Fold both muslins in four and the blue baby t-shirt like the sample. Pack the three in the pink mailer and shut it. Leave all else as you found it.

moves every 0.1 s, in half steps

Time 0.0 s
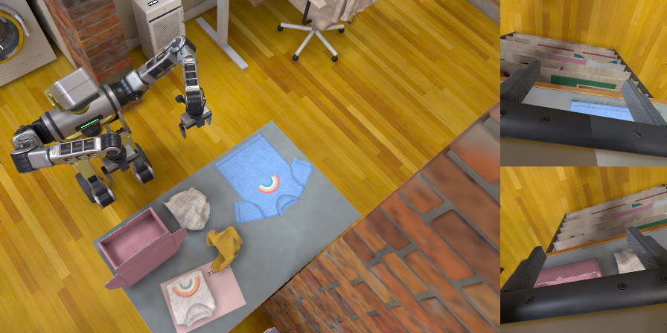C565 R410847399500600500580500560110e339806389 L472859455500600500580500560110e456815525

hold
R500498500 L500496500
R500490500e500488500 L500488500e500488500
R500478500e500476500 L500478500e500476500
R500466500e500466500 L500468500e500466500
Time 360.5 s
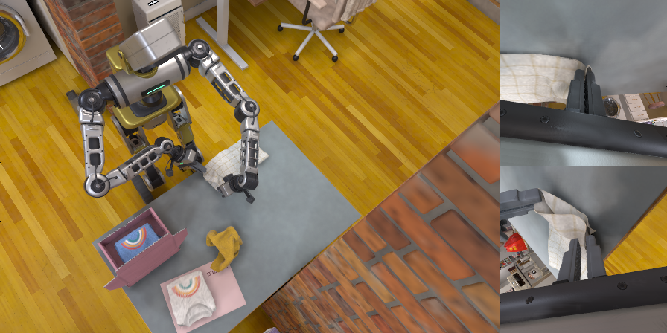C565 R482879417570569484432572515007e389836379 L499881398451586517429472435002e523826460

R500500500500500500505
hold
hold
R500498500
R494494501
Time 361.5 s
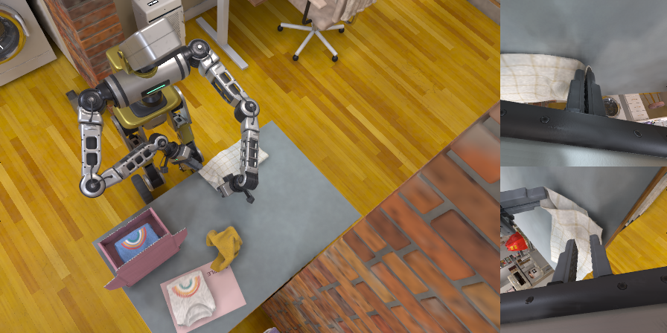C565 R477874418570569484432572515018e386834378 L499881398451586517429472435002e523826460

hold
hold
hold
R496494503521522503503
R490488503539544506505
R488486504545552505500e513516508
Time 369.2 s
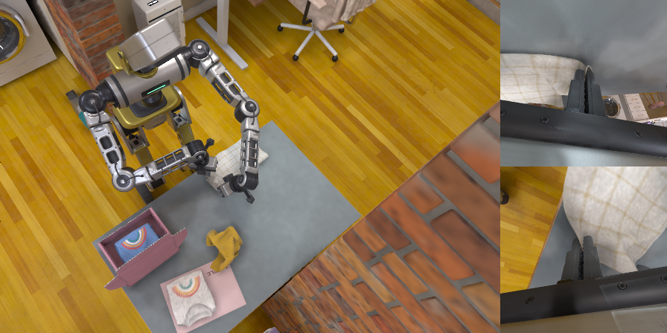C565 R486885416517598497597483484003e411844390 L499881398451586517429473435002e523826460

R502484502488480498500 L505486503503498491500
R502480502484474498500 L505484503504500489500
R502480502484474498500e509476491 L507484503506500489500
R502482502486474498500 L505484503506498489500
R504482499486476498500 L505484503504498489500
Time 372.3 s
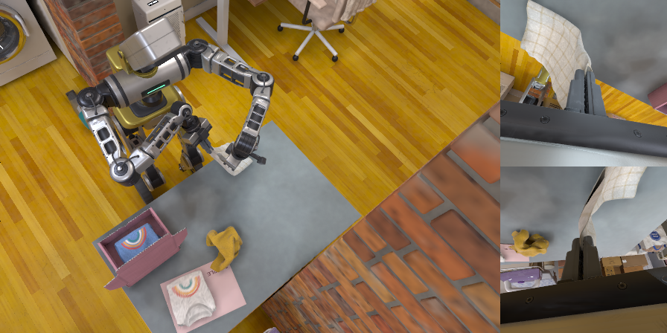C565 R489840421548582471551500586003e419811382 L510838408483598510448500414002e535799471

R495430493496474499500 L497430505495472497500
R490424487496472501500 L497424505496470499500
R487422484496470501500 L495422505496472499500e498454514
R487424480498470498500 L497424505496472499500e494442515
R482428476498470498500 L497428505496470499500e492448513
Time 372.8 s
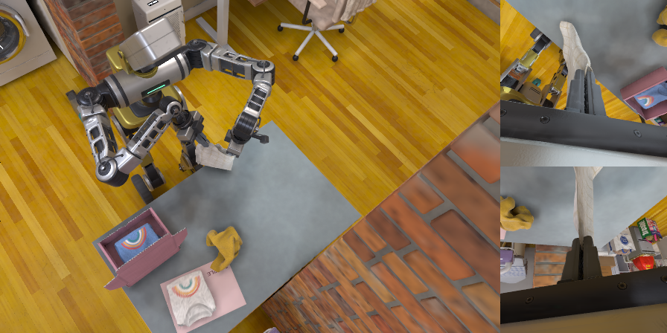C565 R486819417555581483526503596003e411802378 L509817410483599501474497404002e535787475

R482438474496470501500 L497438505496470499500
R482448474496470501500 L495448505496470499500
R482458472496472501500 L492458503498472500500
R480466473496474501500 L490466499498474500500
R479472469496474501500 L485472494496474501500
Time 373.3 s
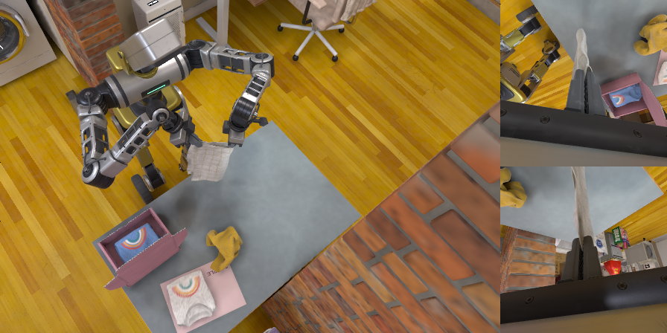C565 R481807410558581495500506600003e401800375 L507805410485599494501494400002e533779478

R477474467496474501500 L478474491496474501500
R477474465498474500500 L474474490496474503500
R476476463498474500500 L470476486496474503500
R476480461496474501500 L467478483496474503500e485478492
R474482459496474501500 L465480481496474503500e482476490
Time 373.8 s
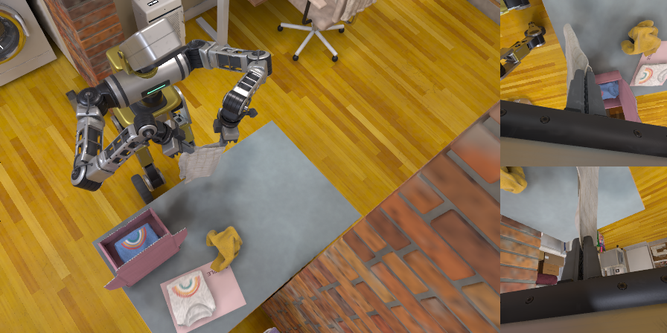C565 R474800400558581507475509596003e392801373 L499798407485598486525490404002e530774476

R472484460496474501500 L465484481496474501500
R474488461496474501500 L465488481496474501500
R476490461496474501500 L465490479496474503500
R476494461496474501500 L465494481496474503500
R476496461496474499500 L465496481496474501500
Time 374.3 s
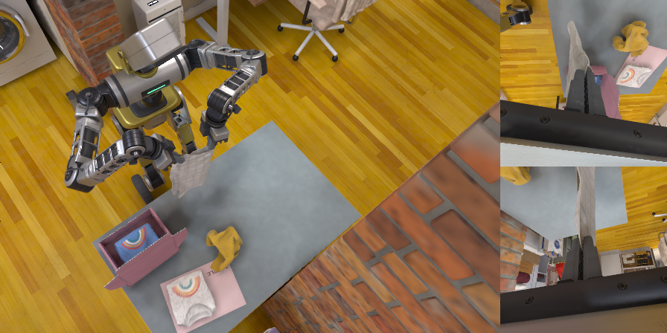C565 R467797389554582519452512587003e387803372 L489795401488597480548488413002e525770473

R476498463497474496500 L465498481496476499500
R474500461497474496500 L463498481496474499500
R476500461498474498500e486500500 L463500481496474499500e474480488
R476498463496474499500e486488500 L463500479496474501500
R476498463496474499500e482484501 L461498480496474501500
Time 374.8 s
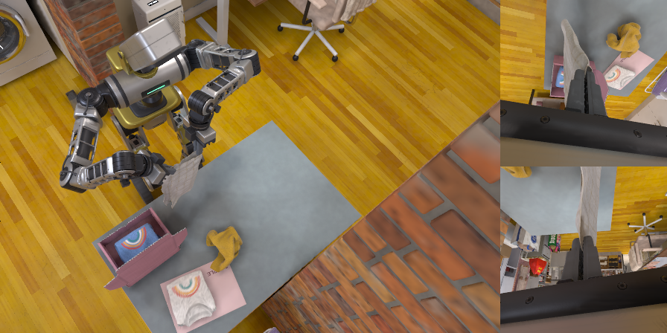C565 R460797379550581529433515572003e383804372 L479795396495596474568484428002e519766469

R476500463498474498500e482480501 L458498478496474499500
R476500461497474496500e486480502 L458498476496474499500e466490475
R476500461497474496500e492478501 L458500476496474499500
R476500461496474499500e496478503 L458502476496474499500
R476498461495474497500e500476502 L456498474496476499500
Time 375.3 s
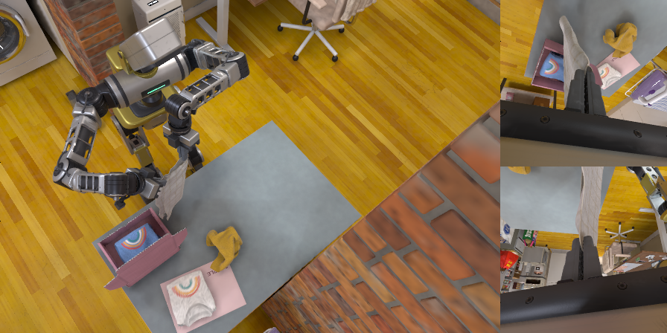C565 R453797368543581539417518553003e380798373 L467795390503595470583481448002e508762462

R477500465497474496500e506478501 L458498476496478501500
R487502478498484498500e506486501 L474500486496486501500
R497500492e500496502 L491502495498494500500
Re500498500
hold
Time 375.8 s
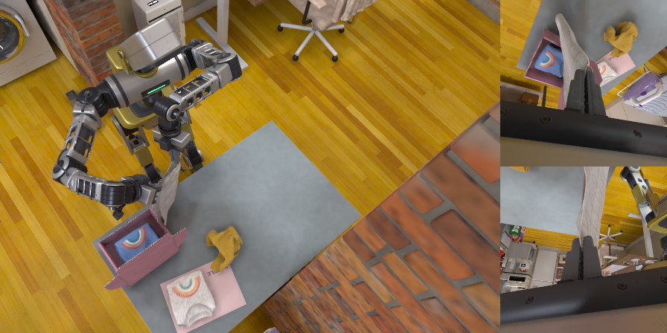C565 R451797364540581543413520545003e380795373 L463795387506595469587480456002e502761460

hold
L502500500
hold
hold
hold
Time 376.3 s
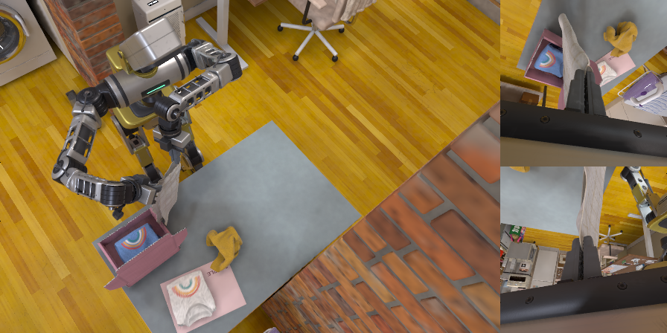C565 R451797364541581542413520545003e380795373 L463795387506595469587480456002e502761460

hold
hold
hold
hold
hold
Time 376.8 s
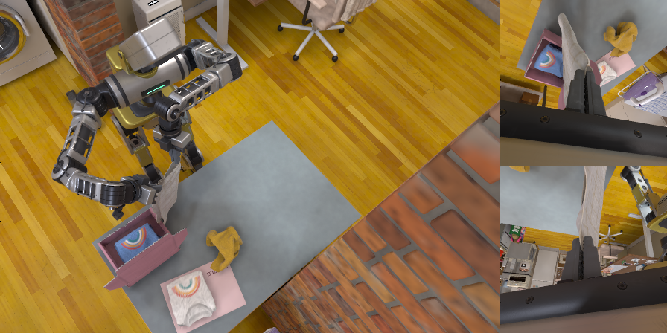C565 R451797364541581542413520545003e380795373 L463795387506595469587480456002e502761460

hold
hold
hold
hold
hold
hold
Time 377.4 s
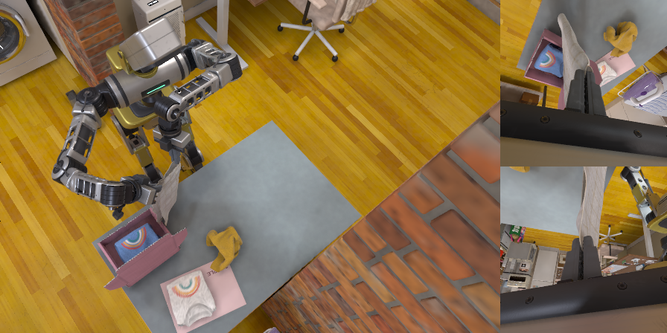C565 R451797364541581542413520545003e380795373 L463795387506595469587480456002e502761460

hold
B502500495
B507500483
B514500467
R497502496 L497502496 B520499452
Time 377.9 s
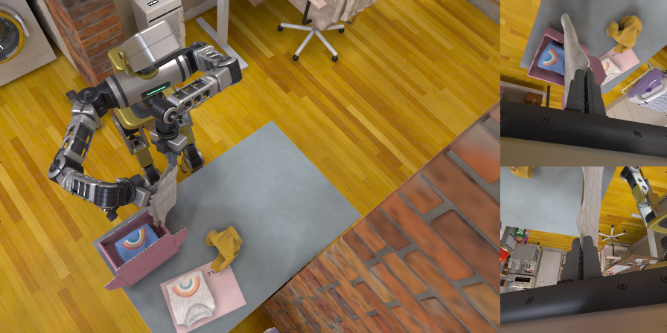C565 R446797361543581540415520549003e376795373 L459795383504595469585480451002e502761453

B524498440
B526498434
B527499432
B526499435
B523499442
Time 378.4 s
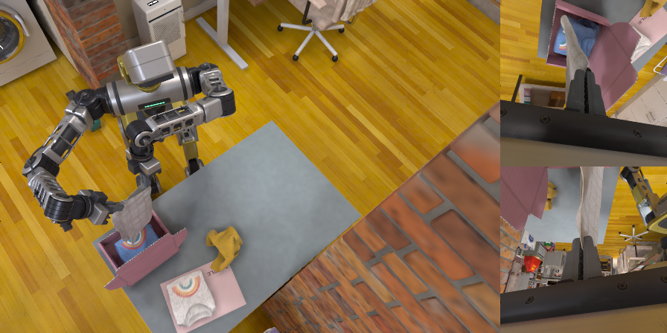C565 R421797346551581529429520568003e356795374 L439795364497595469571480432002e497761422

B519499453
B513499467
B506500484
R504498501 L502498502
hold
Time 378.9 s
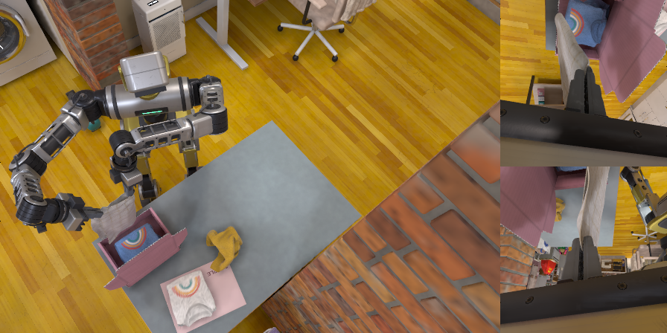C565 R409797341554581524437520575003e347795377 L429795358494595469563480425002e493761409

hold
hold
hold
hold
hold
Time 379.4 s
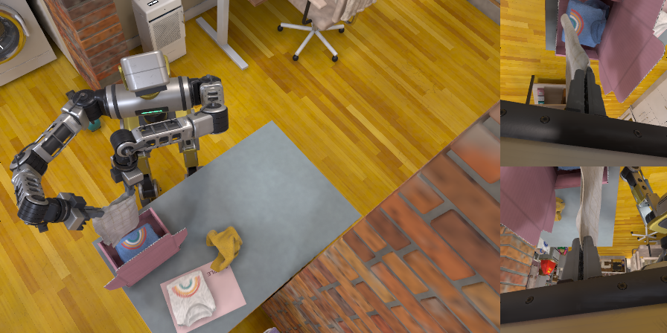C565 R410797341554581524437520575003e348795377 L429795358493595469563480425002e493761409

hold
hold
hold
hold
hold
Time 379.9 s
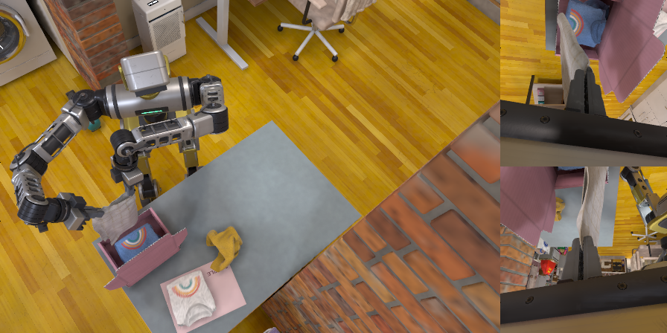C565 R410797341554581524437520575003e348795377 L429795358493595469563480425002e493761409

hold
hold
hold
hold
R509504505 L509504505
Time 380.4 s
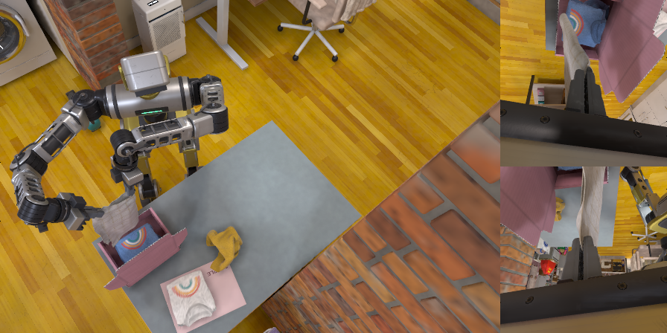C565 R410797341554581524437520575003e348795377 L429795358493595469563480425002e493761409

R518508510e494498503 L518508512
R520510509e494498503 L522510509
R517514506e494498503 L517514506
R512522498e500506498 L512520498
R509526495e500512498 L509526495
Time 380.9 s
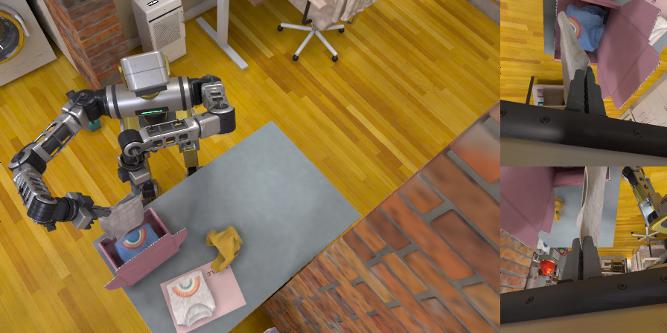C565 R414800343554581524437520575003e347795377 L434798359493595469563480425002e499762410

R511532492 L511532492
R512534488 L512534488
R515534482498502498500 L517534481498500498500
R521536475497502496500 L521534477495500497500
R524536470495500495500 L524536472495502495500
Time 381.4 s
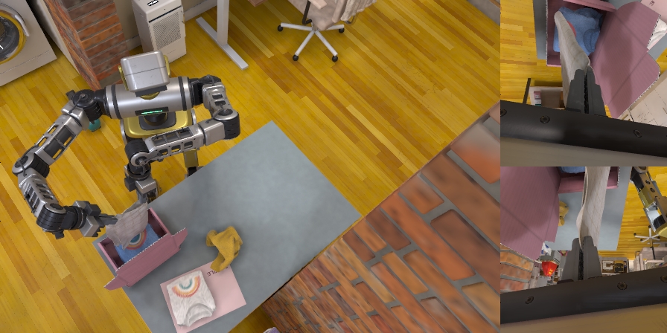C565 R418810339555580522437522575003e348800376 L438807355495594468563478426002e503766408

R528536470493500495500 L526536470495502495500
R526536468491500495500 L526538468493500495500
R524538470491500493500 L524538470491500493500e508508497
R522540470491502491500 L522540470491500491500
R520542473491502491500 L520540473489500492500
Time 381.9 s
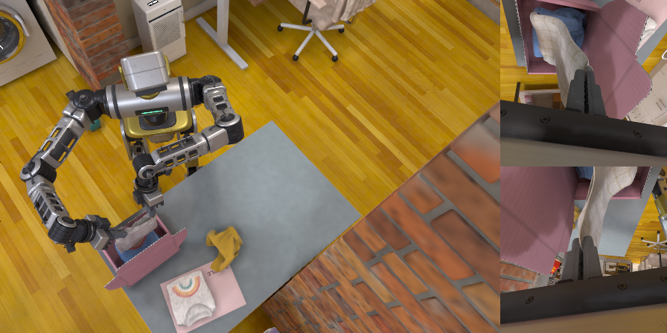C565 R425820330560579517439531573003e352805374 L444818347500592461561469427002e506770406

R519540475489500492500 L521540475489500492500
R519538477489500492500 L519538477491500491500
R515538480488500490500 L515538480491500491500
R513538480488500490500 L513538480488500490500
R513536480489500492500 L513536482488500490500
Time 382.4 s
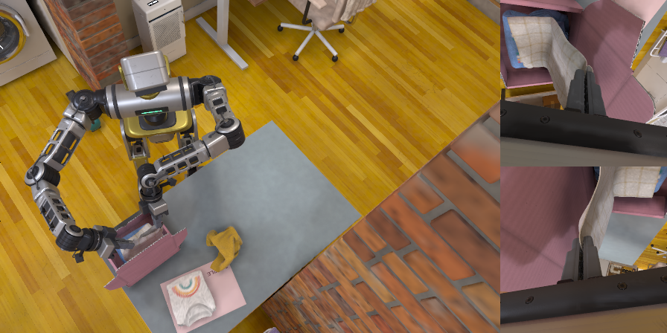C565 R429831324566574509442543569003e352813374 L449829340508588452558457431002e506774404

R513536482489500492500 L514536484489500492500
R510536486490502489500 L510536486489500492500e491504495
R505534491491502491500 L505534491491500491500
R501532496493500493500 L499530496493500493500
R500530498495500497500 L502532498
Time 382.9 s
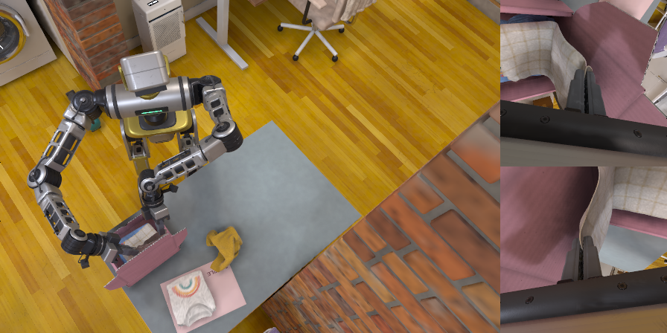C565 R432840321572570503446553565003e351819376 L451838337514582445554447435002e504776402

R498530498498500498500 L500532498498500498500
R498528498498500498500 L498528498
R498518498 L496516501
L500504500
hold
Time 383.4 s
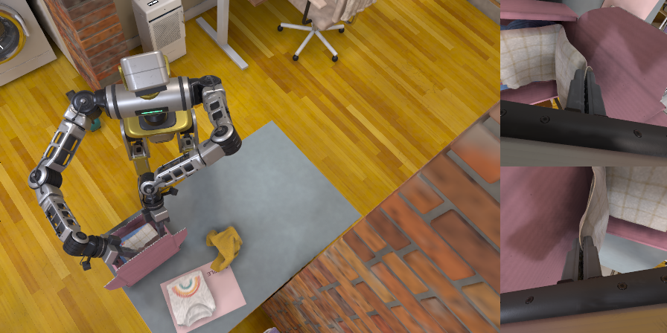C565 R431846320572569502446555564003e350823377 L451844337515581444554446436002e503779401

hold
hold
hold
R493516507 L489516510
R484532515498500498500 L480534517
R478538515495500497500 L475540520
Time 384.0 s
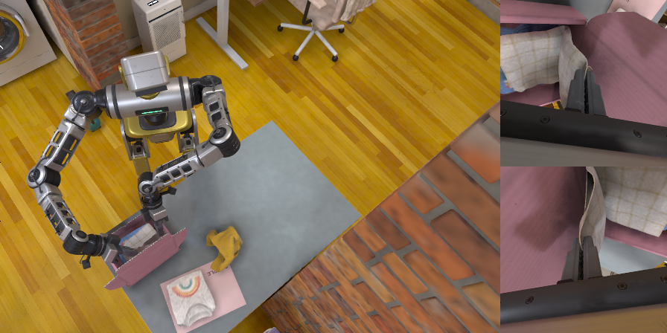C565 R429850322573569501447556564003e347825378 L448849339515581444554446436002e502780400

R480536515 L475538520
R482536517498500498500 L477538520
R482536517497500496500 L477538520e474510492
R480534513495500495500 L475536520498500498500
R478534513495500495500 L475534520
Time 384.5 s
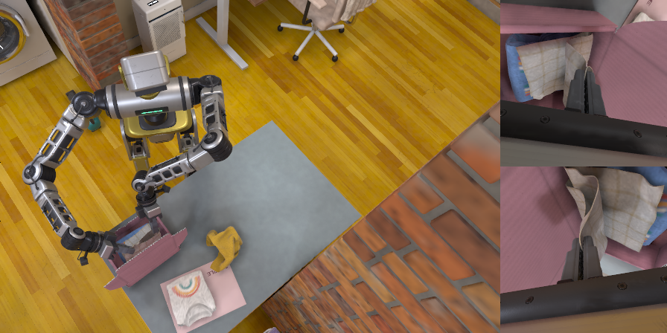C565 R424860327575566498449560561003e340830384 L441859345516581443554445436002e496784398

R480534515493500495500e471510523 L475534520
R482532515493500495500 L477534520
R482530513493500495500 L477532520498500498500
R482530513493500493500 L476532518
R482528513493500493500 L478530517
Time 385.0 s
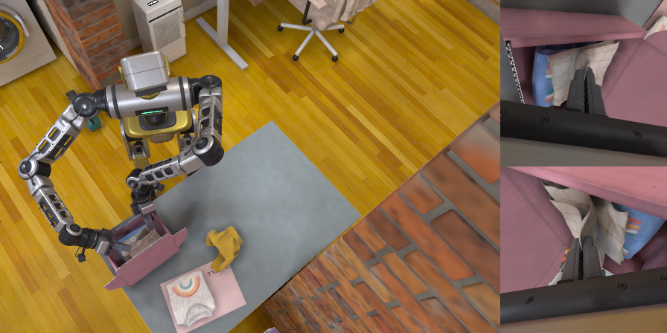C565 R419869331578562494452566558003e333833391 L435868350516580442553444437002e489789396

R484526513493500495500 L482528517
R486524512495500495500 L482524515
R488522512495500495500 L484522513
R489516508 L491514507
hold
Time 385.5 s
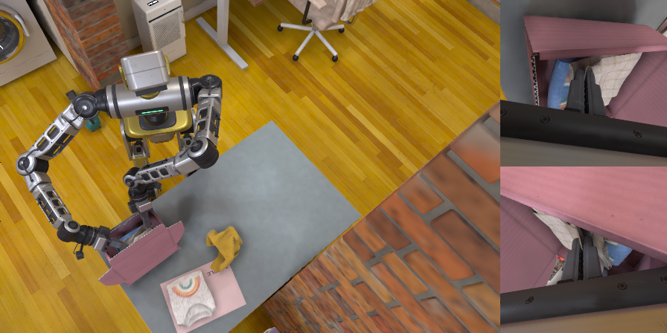C565 R416873333580560492454570555003e329835396 L431873353516580442553443437002e485794395

hold
hold
hold
R500506502500500498500
hold
hold
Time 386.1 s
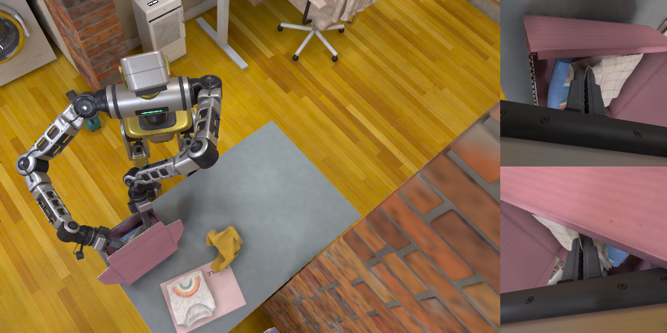C565 R416873333580559492454570554003e329836396 L431873353516580442553444437002e485794395

R500504502507500503500 L498500500
R500504502511500508500 L498500502502500502500
R500500500514500510500 L498500502505500503500
R500494500514500510500 L500498502505500503500
R500494500514500512500 L500498500503500504500
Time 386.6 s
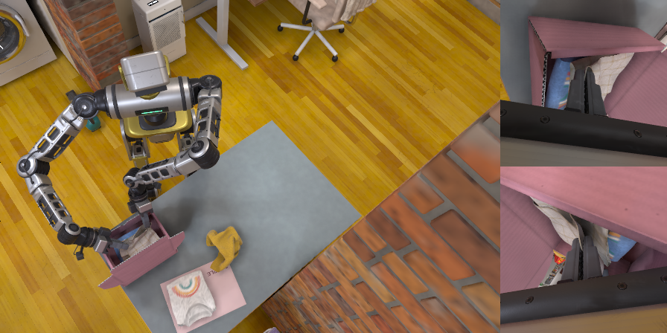C565 R416873333576565498449561561003e331834393 L431873353515582444554446436002e486794395

R498496500512500510500 L500500500502500502500
R500498500507500507500 L500500500502500502500
hold
hold
hold
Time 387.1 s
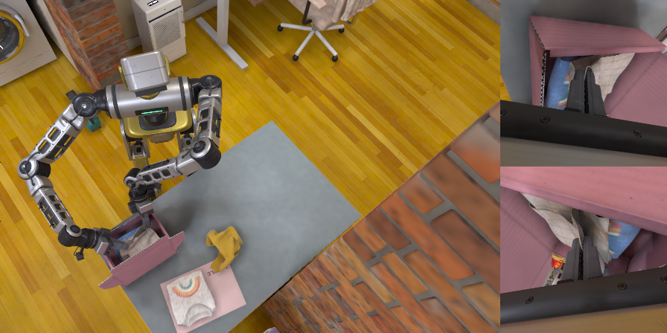C565 R416872333572569502446555564003e333833391 L431873353513583445555448435002e487794395

R494500503500508500500 L496500503500508500500
R490500503500512500510 L495500505500514500506e504490501
R492500503500508500506 L497500505
R496498501
hold
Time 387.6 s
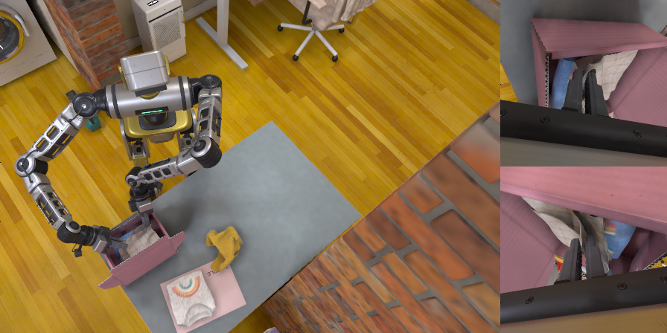C565 R414872334572569497450555567007e331832393 L430873354510583445551448432006e487792395

R500500500500500500508 L500500500500500500507
R502498500
R500496500
R492492501 L499494504
R484488502 L499486508
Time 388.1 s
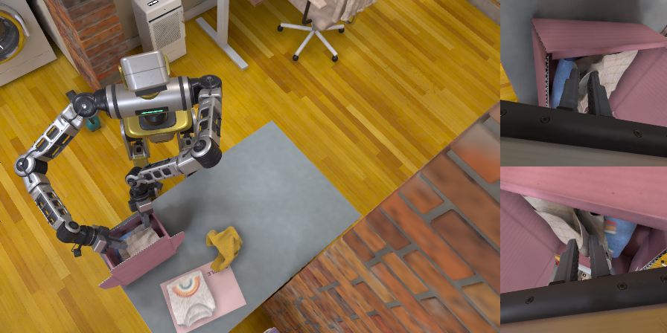C565 R413871334572569497450555567015e330832393 L430872355510583445551448431013e487792395

R476482502 L498478514
R472480500 L497474519500500500503
R472478500 L497472519
R472478502500500500503 L497472519
R472476502 L497470519
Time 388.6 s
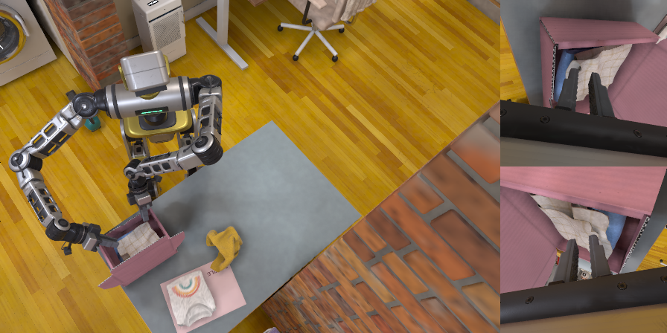C565 R406866334572569497450555567018e326829396 L429865359510583444551448432016e488788396

R474476502 L497472519
R484484500 L498484512
L499494504
hold
hold
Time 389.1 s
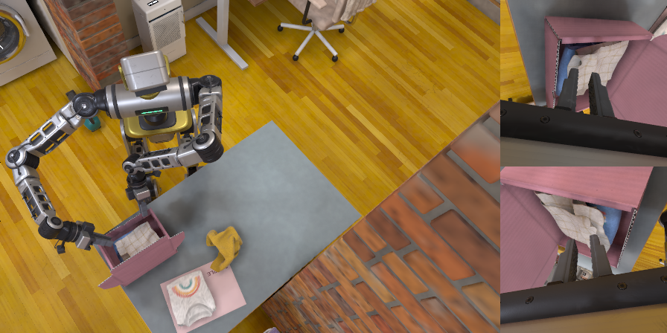C565 R403863334572569497450555567018e324827397 L429861362510583445551448432016e489785397

R502500502497494509500 L520478513502490502500
R507502503494486517504 L543454528505480505503e539466514
R509502505493482521500e515486478 L551446531505474509500e549462519
R509500505491482522500 L553452529505474509500e547470519
R507500503491484522500 L552458527507474507500
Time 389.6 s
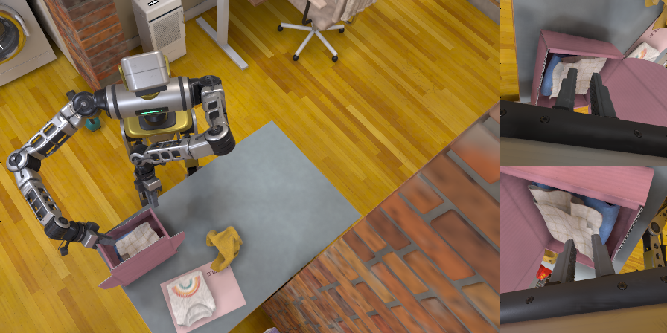C565 R404863335560580501433549556022e327825393 L440850369515586450566454441019e498778400

R507502503493484521504 L552462527507474507503
R509502503493484521500 L554474524507474509500
R508502501493484519500 L554484522507474509500
R509502503492484517500 L556492520507474507500
R508502501494486515500 L555498518505474507500
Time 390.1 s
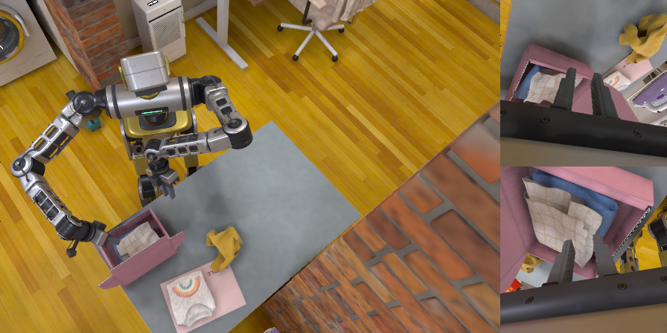C565 R406863336544590504418539542026e333823387 L455844375519590460582464457022e512775406

R508502501494488515500 L559502516505474507500e550498525
R510504501494488515500 L563502515507474507503
R510504501494488515500 L564502511507474509500
R510506501494488515503 L566504508507474509500
R510506501494490513500 L567504504507474507500
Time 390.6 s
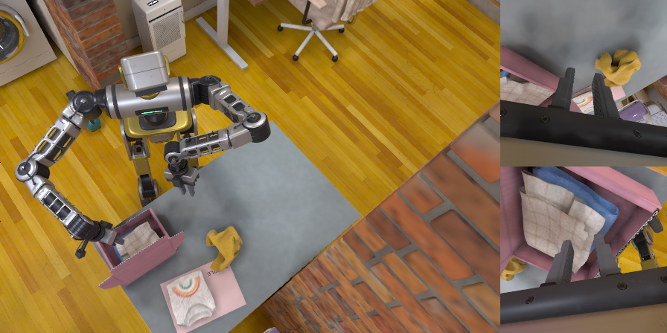C565 R409864336531595503409529530029e338822383 L473845378520593471593473476025e528777414

R510508501496490513500 L567504502505474507500
R508508499496488515500 L569504500505474507500
R510506499494488515500 L568504498507474507500e544510540
R508508499494488515500 L568504494507474509503
R506508499494488515500 L565504490505474509500
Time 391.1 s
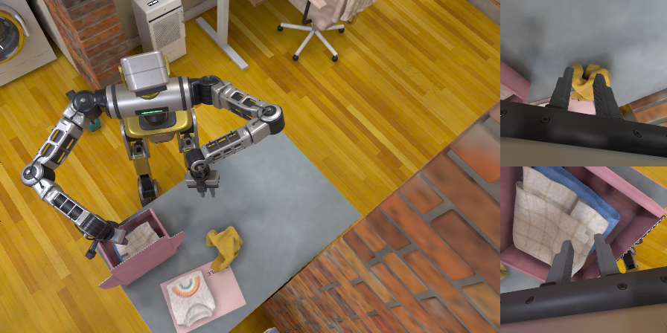C565 R411867336518598501403517519029e344821379 L491846377518597481598481499028e541781424

R504508499494488513500 L565506488505472507500
R502508500496490513500 L562506485507474507500
R500510500497494509500 L560508481507476507500
R500512500 L559510477505476507500
R500512500 L561514473505476507500
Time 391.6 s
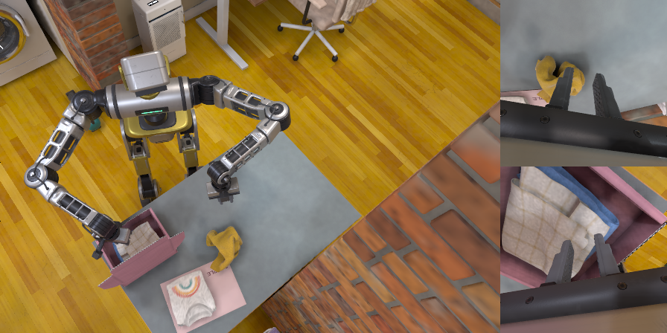C565 R412869336510600499401510513029e347821378 L508848372514599491597488522028e547786431

R500512500 L562518469505474507500e507510505
R500514500 L565524464505476507500
R500516500 L565528460505476507500
R500516500 L565530458505476507500
R500516500 L566530454505476505500
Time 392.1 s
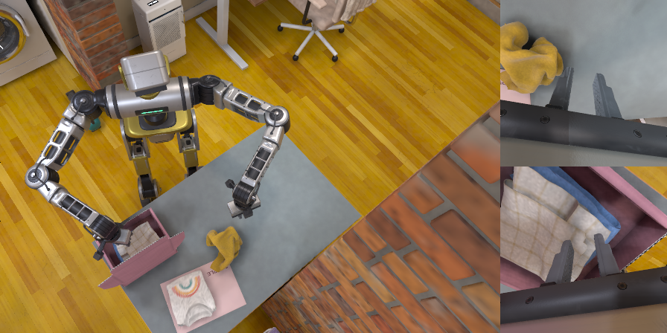C565 R412873336510599499401510513029e347822378 L526856361508600499590493543028e548791429

R500518500 L565532450505476505500
R500518500 L559532449505478507500
L536520468503486504500
R500502500
L500498500
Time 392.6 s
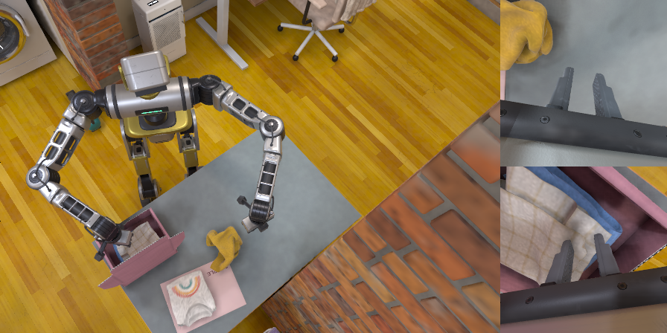C565 R412876336510599499401510513029e347824378 L536861353504600503584495555028e544796422

hold
L500500498
R500500500500500500494
R500502500
R500504500500500500494
R500504500
